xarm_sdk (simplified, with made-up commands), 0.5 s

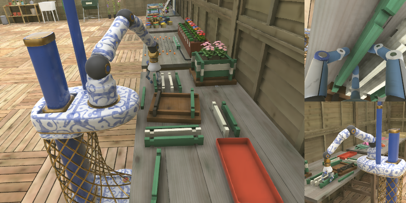R 311 482 29, 0 0 -100, 100 0 0, 52, tips 0 -23 146, 32 19 146, -35 22 147. Base. Camera 321 -915 661, -2 87 -49, 100 0 -5
arm.set_servo_cartesian([310.7, 481.5, 29.4, 179.7, 0.0, 90.3])
arm.set_gripper_position(310)
arm.move_thumb(0.0, -23.1, 145.6)
arm.move_index(31.8, 19.2, 146.1)
arm.move_middle(-35.4, 21.7, 146.6)
base.move(0.0, 0.0, 0.0)

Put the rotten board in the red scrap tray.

arm.set_servo_cartesian([310.7, 481.5, 30.3, 179.8, 0.0, 90.3])
arm.set_gripper_position(375)
arm.move_thumb(0.0, -28.7, 147.2)
arm.move_index(38.8, 22.2, 146.1)
arm.move_middle(-38.2, 22.4, 146.8)
base.move(-0.1, 0.0, 0.0)
